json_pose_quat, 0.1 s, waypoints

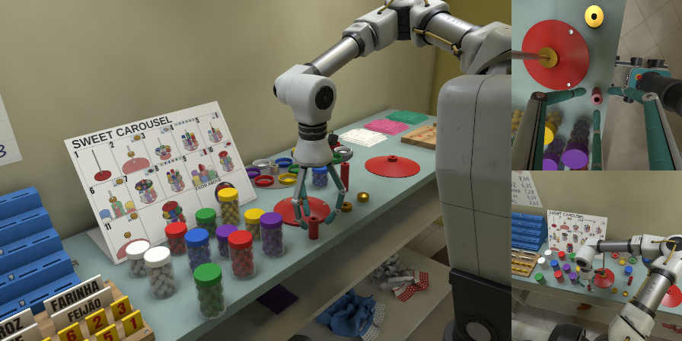R 396 -55 50, 0 0 -100, -91 42 0, 50, tips 0 -31 199, 27 15 200, -27 16 199. Base. Camera -92 547 527, 68 -61 -41, -68 -73 -6
{"arm": {"position": [0.396, -0.055, 0.050], "rotation": [0.002, 0.538, -0.843, 0.000], "gripper": 0.050, "thumb": [0.000, -0.031, 0.199], "index": [0.027, 0.015, 0.200], "middle": [-0.027, 0.016, 0.199]}, "base": [0.000, 0.000, 0.000]}

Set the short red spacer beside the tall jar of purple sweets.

{"arm": {"position": [0.396, -0.055, 0.042], "gripper": 0.043, "thumb": [0.000, -0.028, 0.199], "index": [0.023, 0.014, 0.200], "middle": [-0.024, 0.014, 0.199]}}
